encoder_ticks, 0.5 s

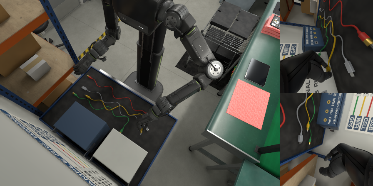R joints -1 -1 -27 124 -45 -76 -27, 471 -158 134, 35 -74 -57, 91 42 0, 13, tips 13 22 105, 13 57 106, 5 37 63, -8 34 56, -18 33 50. L joints 10 62 -29 102 56 -29 -52, 527 342 56, 57 30 -76, -44 90 2, 2, tips 13 -29 104, 13 -48 106, 6 -38 53, -9 -35 47, -18 -35 43. Torso joints 916. Base. Camera 718 435 958, -37 -23 -90, -57 82 3
2041,2039,1739,3457,1538,1178,1743,13,13,22,105,13,57,106,5,37,63,-8,34,56,-18,33,50,2163,2756,1714,3211,2688,1721,1456,2,13,-29,104,13,-48,106,6,-38,53,-9,-35,47,-18,-35,43,916,0,0,2048

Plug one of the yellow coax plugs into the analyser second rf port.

2042,2039,1739,3457,1538,1178,1743,13,13,22,105,12,57,105,6,37,63,-8,34,56,-18,32,50,2275,2751,1642,3131,3129,1639,949,0,15,-49,96,17,-27,97,6,-38,53,-9,-35,47,-18,-34,43,916,0,0,2048
